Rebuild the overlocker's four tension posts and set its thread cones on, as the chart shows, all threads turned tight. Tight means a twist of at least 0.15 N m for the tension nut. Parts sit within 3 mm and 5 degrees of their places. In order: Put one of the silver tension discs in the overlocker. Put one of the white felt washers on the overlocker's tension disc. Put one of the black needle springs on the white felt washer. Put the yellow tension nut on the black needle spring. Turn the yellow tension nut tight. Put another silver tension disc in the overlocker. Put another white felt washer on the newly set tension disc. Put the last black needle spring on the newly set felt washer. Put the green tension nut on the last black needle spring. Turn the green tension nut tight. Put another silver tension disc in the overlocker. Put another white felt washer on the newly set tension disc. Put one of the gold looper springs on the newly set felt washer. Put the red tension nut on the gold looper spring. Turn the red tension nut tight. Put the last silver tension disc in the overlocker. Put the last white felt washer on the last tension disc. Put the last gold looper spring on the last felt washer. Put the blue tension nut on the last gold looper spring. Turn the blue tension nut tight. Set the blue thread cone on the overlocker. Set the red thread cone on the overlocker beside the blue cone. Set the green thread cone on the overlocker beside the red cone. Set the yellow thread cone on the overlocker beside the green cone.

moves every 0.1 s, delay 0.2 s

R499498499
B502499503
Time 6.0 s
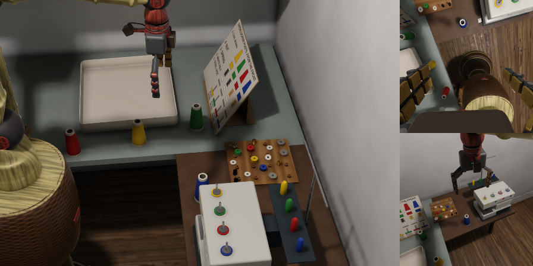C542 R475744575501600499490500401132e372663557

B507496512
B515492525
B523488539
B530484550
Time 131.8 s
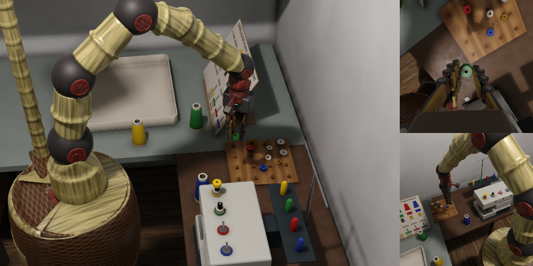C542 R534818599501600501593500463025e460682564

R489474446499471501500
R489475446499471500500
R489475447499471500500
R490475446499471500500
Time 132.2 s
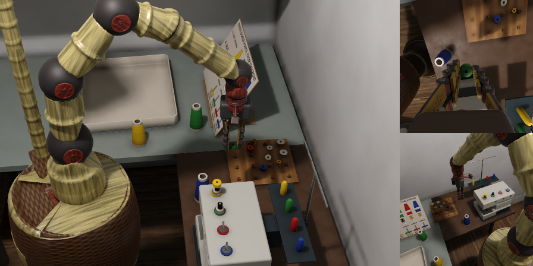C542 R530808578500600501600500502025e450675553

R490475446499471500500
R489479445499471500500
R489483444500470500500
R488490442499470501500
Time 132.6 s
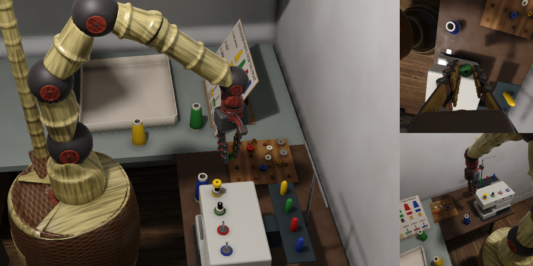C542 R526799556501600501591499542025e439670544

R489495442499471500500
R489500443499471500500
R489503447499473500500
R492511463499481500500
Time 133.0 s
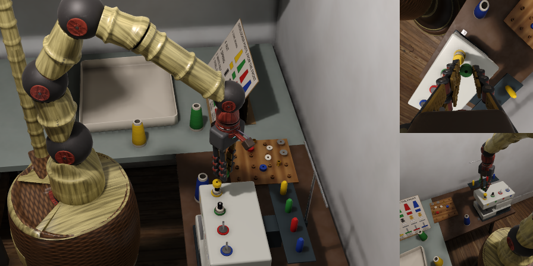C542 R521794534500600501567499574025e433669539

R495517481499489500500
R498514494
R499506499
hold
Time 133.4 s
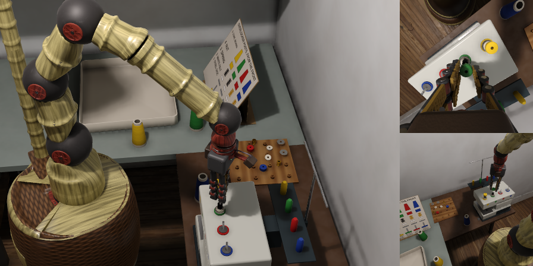C542 R518798518500600501544499590025e435669535

hold
R498498500
hold
hold
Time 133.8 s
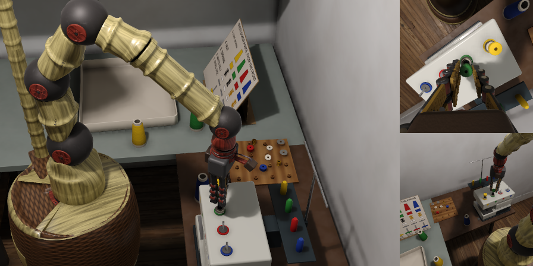C542 R518800518500600500543500590025e436670535

R498498502
hold
hold
hold
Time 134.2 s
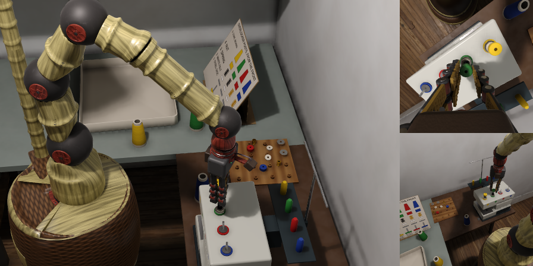C542 R518800518500600500543500590025e436670535

R499500500
R499502500
R498505500
R498506500
R498505500
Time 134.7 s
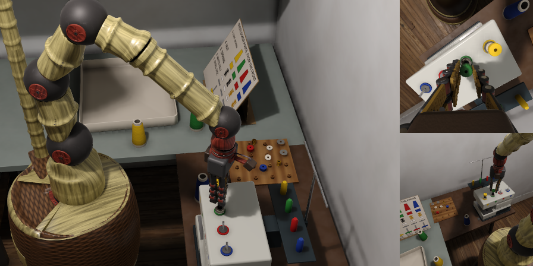C542 R518801518500600500543500590025e436670535

R499502500
hold
hold
R499500500500523500500
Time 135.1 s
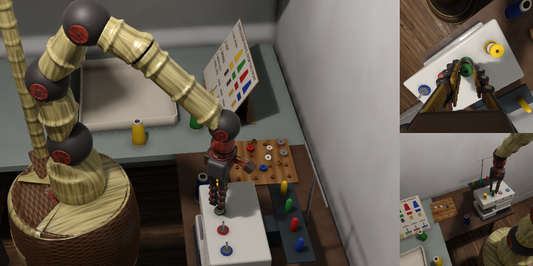C542 R518803518500600500543500590025e437670535

R499500501499546500500
R499500500499559500500
R499499500500560500500
R499499500500560500500
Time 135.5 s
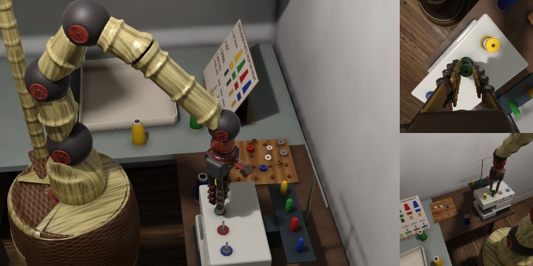C542 R518803518500600500567500574025e437670535

R499499500500560501500
R499499500500560501500
R499499500500560501500
R499499500499559500500
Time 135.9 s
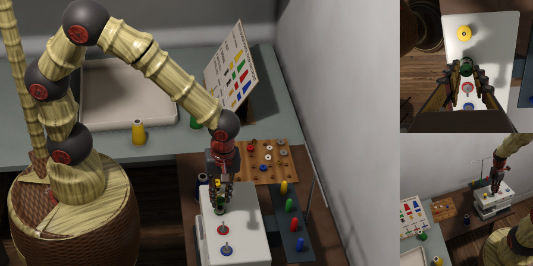C542 R518803518500600500600500500025e437671535

R499499500499559500500
R499499500499560500500
R499499500500560501500
R499499500500560501500
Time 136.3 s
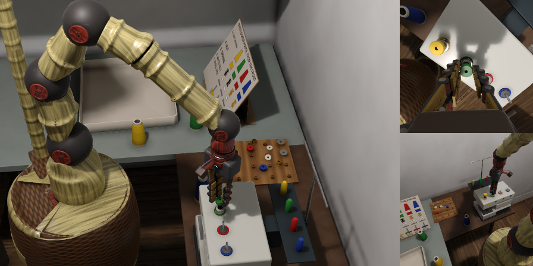C542 R518803518500600500567500426024e437670535

R499499500500560500500
R499499500499559500500
R499499500499559500500
R499499500500560500500
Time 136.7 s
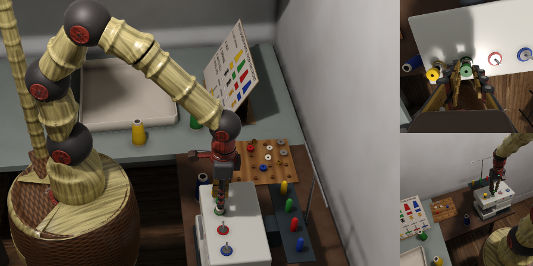C542 R518803518500600500490500401025e438671535

R499499500500560500500
R499499500499560500500
R499499500499559500500
R498499500499559500500
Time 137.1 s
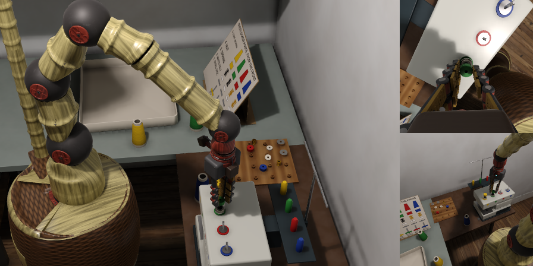C542 R518803518500600501419500441025e437671535

R498499500500560500500
R498499500500560500500
R499499500500560500500
R499499501499559501500
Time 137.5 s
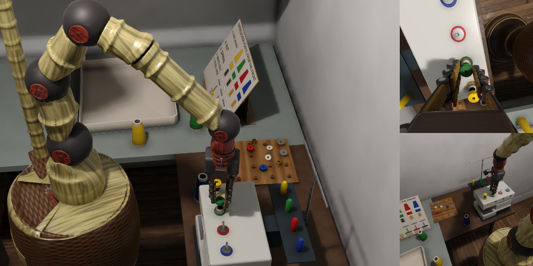C542 R518803518500600500402500520025e437670535

R499499501499559501500
R499499501499559500500
R499499501500556500500
R499499500500537500500
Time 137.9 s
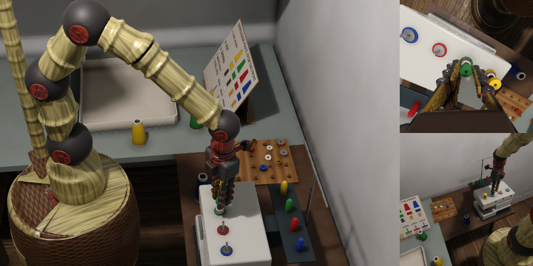C542 R518804518500600500448500586025e437670535

hold
hold
R499499500500500500500
hold
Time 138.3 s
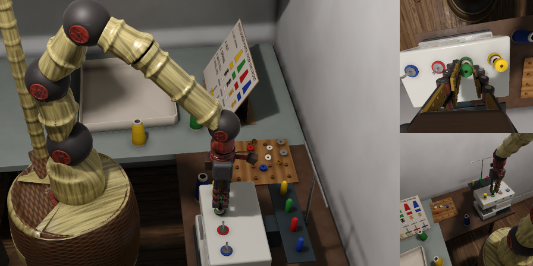C542 R518804518500600500499500600025e437670535

hold
R499499500500500500508
hold
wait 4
R498498500500487499500
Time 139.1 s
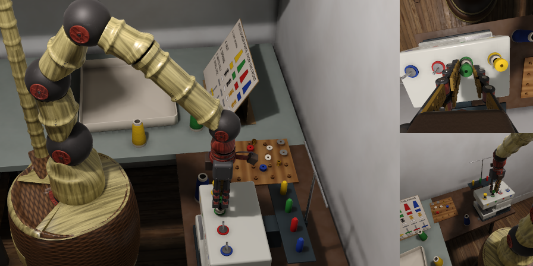C542 R518804518500600500500500600028e438671535

R498498500500465499500
R498498500500448499500
R498499500501442500500
R499499500501441500500
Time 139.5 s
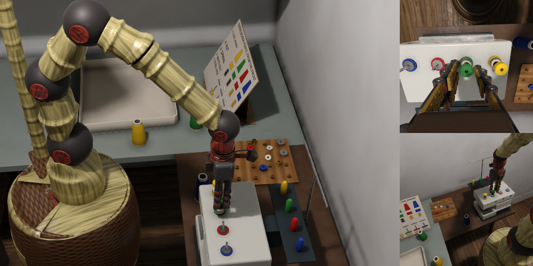C542 R518804518500600500479500598033e437670535

R499499500500440500500
R499498500500440499500
R499498500501440499500
R499498500501441500500
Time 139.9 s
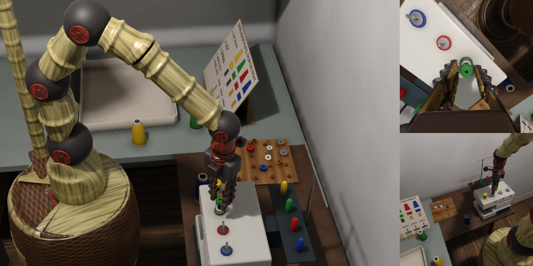C542 R518804518500600500414500551033e437671535

R499499500500441500500
R499499500500441499500
R499498500501440499500
R499498500501440500500
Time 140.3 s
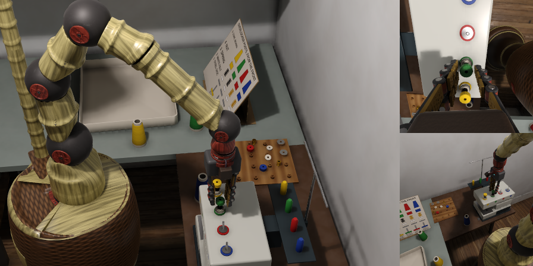C542 R518804518500600500404500471033e438671535

R499498500500440500500
R499499501500441499500
R499499501500441499500
R498499501501441499500
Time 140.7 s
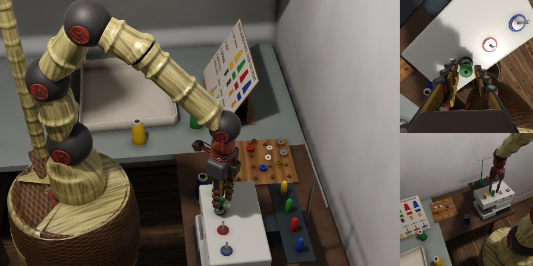C542 R518804517500600500458500409033e438671535

R499498500501440500500
R499498500500440500500
R499498501500440499500
R498499501500441499500
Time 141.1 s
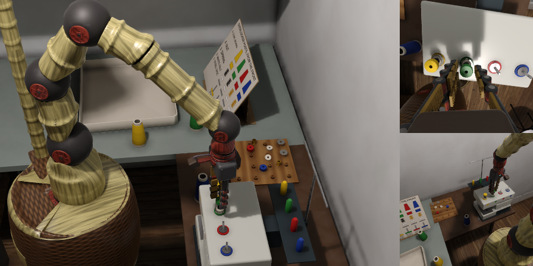C542 R518804518500600501539501408033e438671535

R498499501500441499500
R498499501500441500500
R498498501501440500500
R499498500501440500500
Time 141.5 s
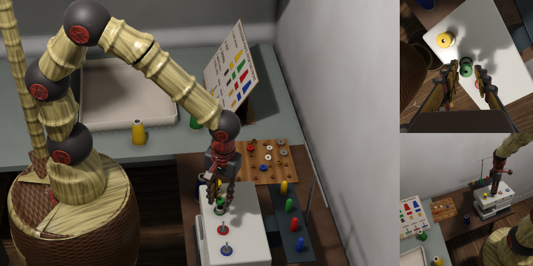C542 R518804518500600500594500467033e437671535

R499498500501441499500
R498499500500441499500
R497499500500441499500
R498498500500453500500
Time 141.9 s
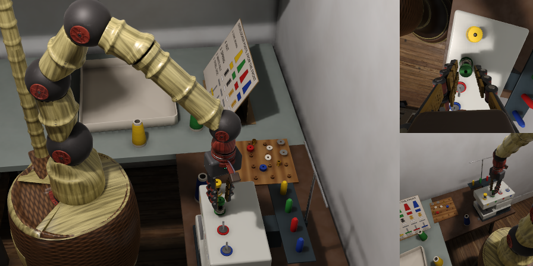C542 R518804518500600500588500547033e438671535

R499498500501475500500
hold
hold
R498498500500500500489
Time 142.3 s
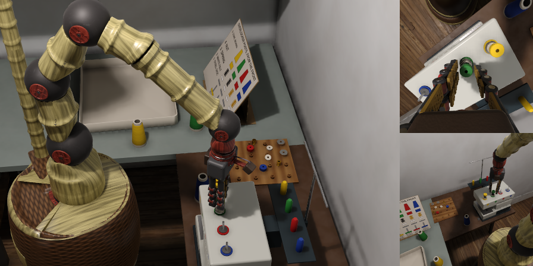C542 R518804518500600500543500590033e437671535

hold
hold
hold
hold
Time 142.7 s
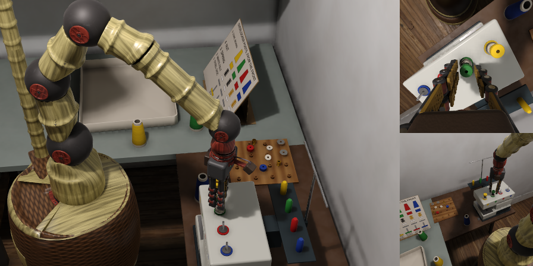C542 R518804518500600501542500591033e437671535

hold
hold
hold
R499499500499512500500
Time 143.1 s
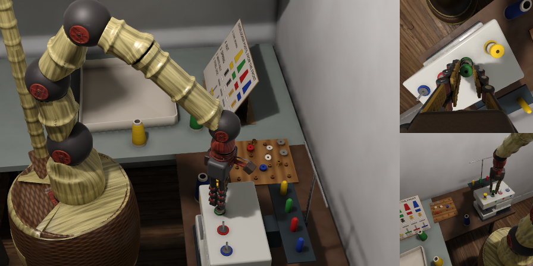C542 R518804518500600501542500591025e437671535

R499499500499535500500
R499499500499552500500
R499499500500559500500
R499499500500559500500
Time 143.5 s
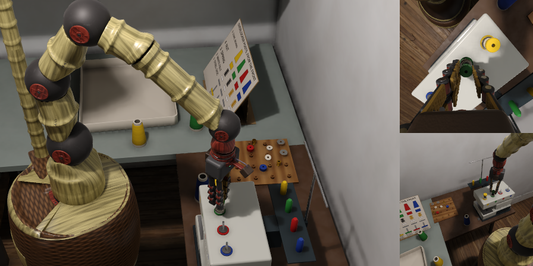C542 R518804518500600500568500574024e437671535

R499499500499560500500
R499499500499560501500
R499499500500560501500
R499499500500559501500
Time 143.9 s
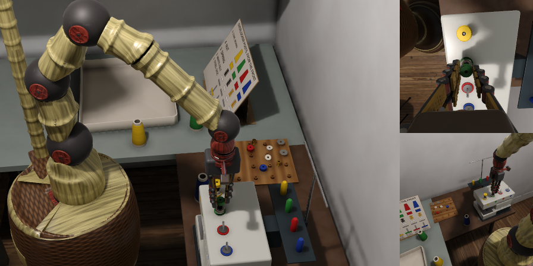C542 R518804518500600500600500499024e437671535

R499499500499559500500
R499499500499559500500
R499499500500560500500
R499499500500560501500
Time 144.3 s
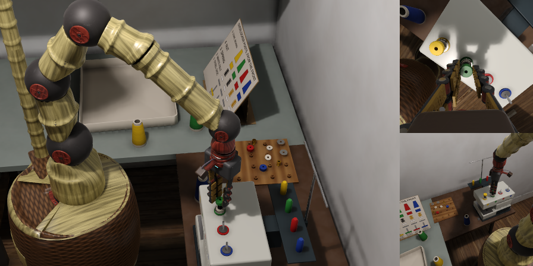C542 R518804518500600500567500426024e437671535

R499499500500560501500
R499499500500560500500
R499499500500560500500
R499499500499559500500
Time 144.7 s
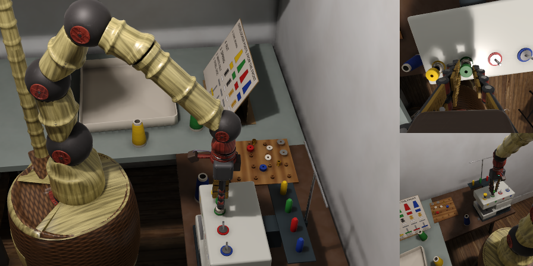C542 R518804518499600500490500401024e438671535

R499499500499559500500
R499499500499559500500
R499498500500560500500
R499498500500560500500
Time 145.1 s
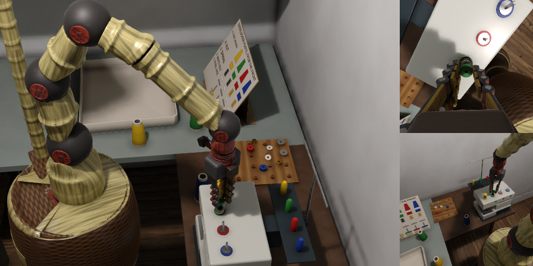C542 R518804518500600500420500440024e438671535

R499498500499560500500
R499498500499559500500
R499498500499559500500
R499498500500560500500
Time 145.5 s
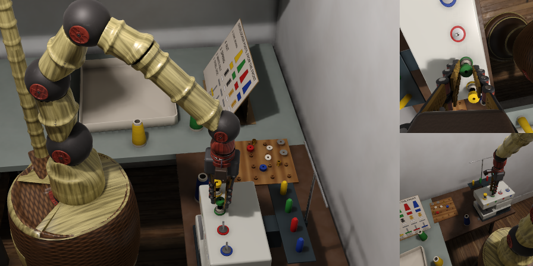C542 R518804518500600500402500520024e438671535

R499499500500560500500
R499499500500560500500
R499498500499559501500
R499498500499547501500
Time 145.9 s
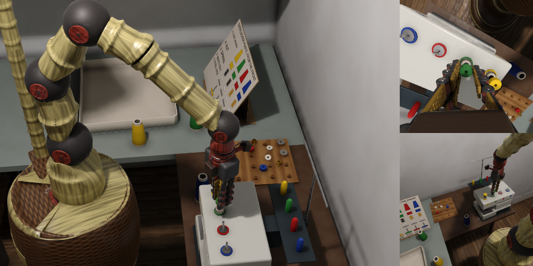C542 R518804518500600500449500586024e437671535

R499498500500525500500
hold
hold
R499498500500500500508
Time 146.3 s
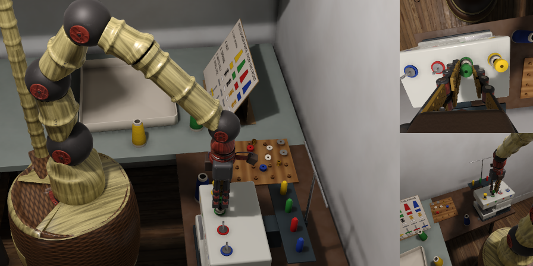C542 R518804518500600500500500600024e437671535

hold
hold
hold
hold
hold
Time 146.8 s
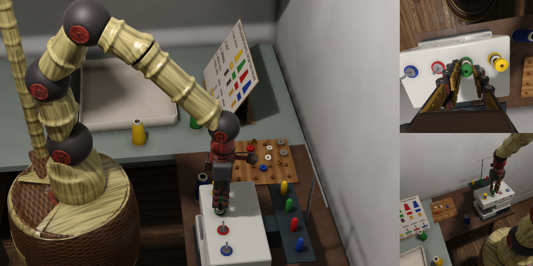C542 R518804518500600501500499600028e437671535

R498499500500496500500
R498499500500477500500
R498499500500455500500
R499499500500443499500
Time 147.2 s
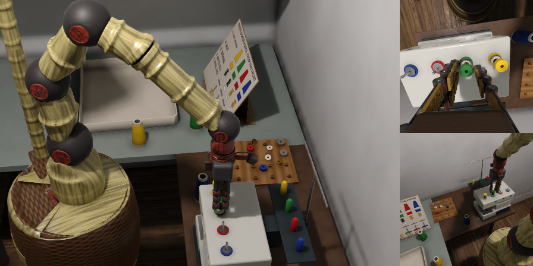C542 R518804518500600501495499600033e437671535

R499498500500441499500
R498498500500441499500
R498498500501440500500
R499499500501440500500
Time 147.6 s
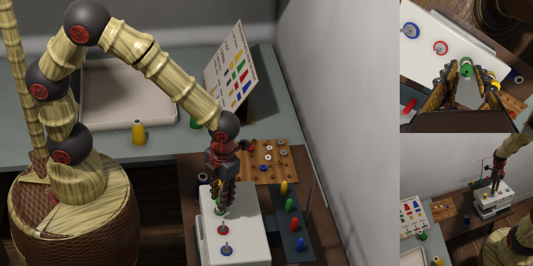C542 R518804518500600500427500568033e437671535

R500499500500440500500
R499499500500441499500
R499498500501441499500
R499498500501441500500
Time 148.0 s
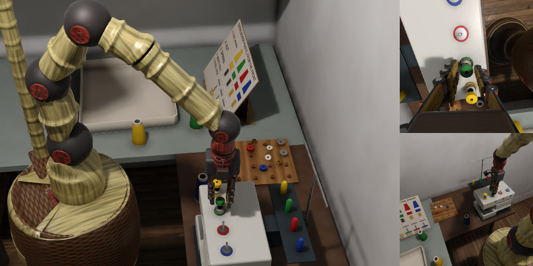C542 R518804517500600500400500491033e438671535

R499498500500440500500
R499499501500440499500
R499498501501440499500
R499498500501441500500
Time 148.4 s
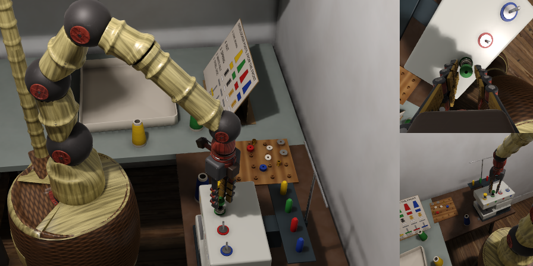C542 R518804517500600500440500420033e438671535

R499498500500441500500
R499499501500441499500
R498499501500440499500
R498499501500440499500
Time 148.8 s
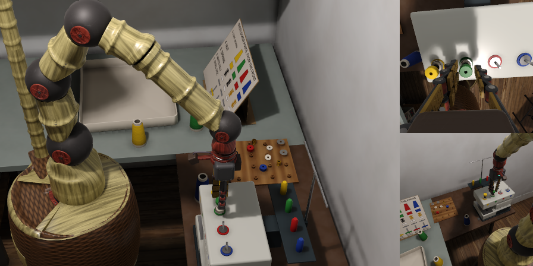C542 R519804518500600500519500402033e438671535

R498498501501440500500
R499498501501441500500
R499498500500441499500
R498499500500441499500
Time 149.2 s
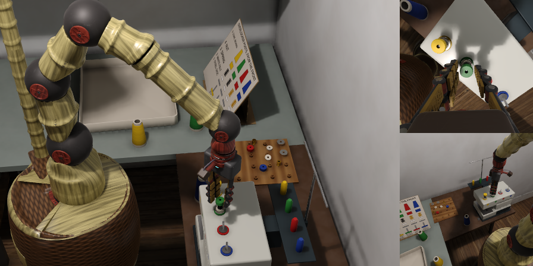C542 R518804518500600500586501448033e438671535

R498498500500440499500
R498499500501440500500
R498499500501441500500
R498499500501441499500
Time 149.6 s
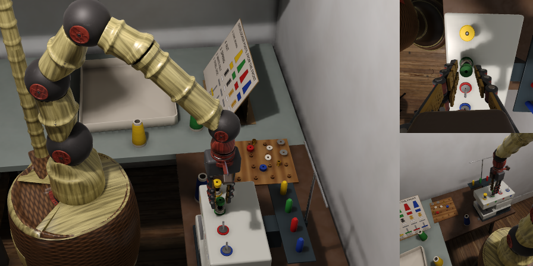C542 R518804518500600500596500528033e437671535

R499498501500444499500
R498498501500463499500
R499498501500485500500
hold
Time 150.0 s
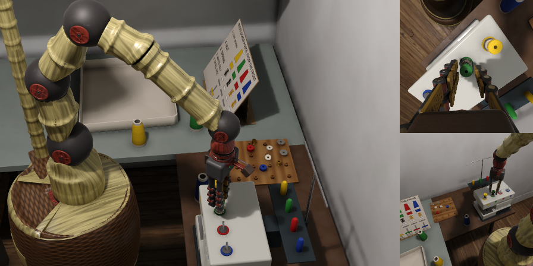C542 R518804518500600500547500588033e437671535

R499498500500500500489
hold
hold
hold
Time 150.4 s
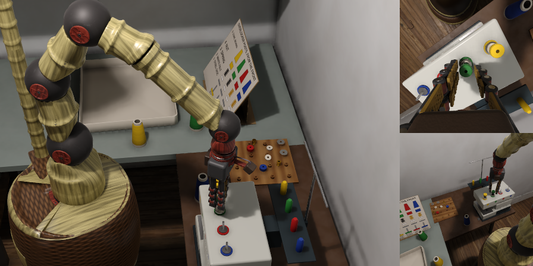C542 R518804518500600500542500591033e437671535

hold
R499499500
R499499500500504500500
R499499500500523500500
